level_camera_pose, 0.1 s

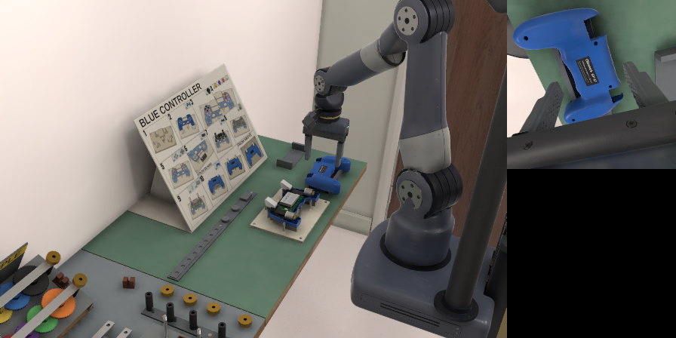R 215 793 1396, 0 100 -1, -92 1 39, 73. Base. Camera 858, 2 51 86, 100 -4 0
R554698599500600499408501539073 B500500500

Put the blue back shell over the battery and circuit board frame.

R554699599501600499408501538073
